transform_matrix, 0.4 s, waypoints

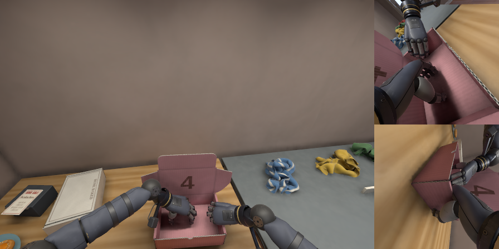R 468 -222 22, 57 -8 -81, 16 99 2, 7, tips 13 37 123, 21 59 124, 5 60 124, -12 60 122, -28 62 109. L 478 -65 18, 0 -1 -100, 16 99 -1, 60, tips 17 -10 125, 21 -85 125, 3 -85 125, -13 -86 122, -28 -88 109. Base. Head -12 30. Camera 136 -17 685, 85 -18 -49, -21 -98 0
right matrix: -0.802 0.163 0.575 0.468 0.141 0.987 -0.082 -0.222 -0.580 0.015 -0.814 0.022; gripper: 0.007; thumb: 0.013 0.037 0.123; index: 0.021 0.059 0.124; middle: 0.005 0.060 0.124; ring: -0.012 0.060 0.122; little: -0.028 0.062 0.109
left matrix: -0.987 0.161 0.003 0.478 0.161 0.987 -0.009 -0.065 -0.004 -0.009 -1.000 0.018; gripper: 0.060; thumb: 0.017 -0.010 0.125; index: 0.021 -0.085 0.125; middle: 0.003 -0.085 0.125; ring: -0.013 -0.086 0.122; little: -0.028 -0.088 0.109
base: 0.000 0.000 0.000
head: -0.207 0.519

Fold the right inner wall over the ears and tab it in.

right matrix: -0.792 0.152 0.591 0.471 0.139 0.988 -0.068 -0.220 -0.594 0.028 -0.804 0.017; gripper: 0.000; thumb: 0.016 0.047 0.120; index: 0.021 0.057 0.123; middle: 0.005 0.059 0.123; ring: -0.012 0.057 0.121; little: -0.028 0.061 0.109
left matrix: -0.987 0.160 -0.003 0.479 0.160 0.987 -0.023 -0.066 -0.001 -0.023 -1.000 0.015; thumb: 0.018 -0.011 0.125; index: 0.021 -0.086 0.125; ring: -0.012 -0.086 0.122
